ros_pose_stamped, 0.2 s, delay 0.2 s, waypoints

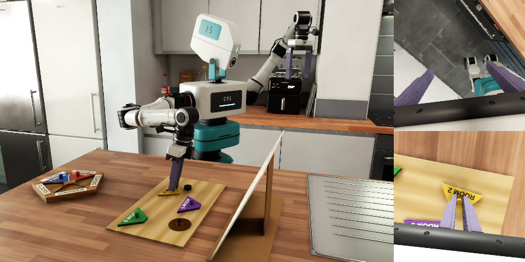R 419 -483 32, -17 -12 -98, -57 82 0, 14. L 363 250 376, 0 0 -100, 0 -100 0, 128. Base. Camera 1263 -991 488, -78 57 -25, 59 81 0
right_pose: {position: {x: 0.4190, y: -0.4829, z: 0.0325}, orientation: {x: 0.297, y: -0.949, z: 0.032, w: 0.101}}
right_gripper: {position: 0.0144}
left_pose: {position: {x: 0.3626, y: 0.2501, z: 0.3762}, orientation: {x: 1.000, y: 0.001, z: 0.000, w: 0.000}}
left_gripper: {position: 0.1280}
base: {forward: 0.0000, left: 0.0000, turn_left: 0.000}

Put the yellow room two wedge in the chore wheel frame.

right_pose: {position: {x: 0.4131, y: -0.4910, z: 0.0525}, orientation: {x: 0.298, y: -0.949, z: 0.030, w: 0.097}}
right_gripper: {position: 0.0000}
left_pose: {position: {x: 0.3616, y: 0.2504, z: 0.3771}, orientation: {x: 1.000, y: 0.001, z: 0.000, w: 0.000}}
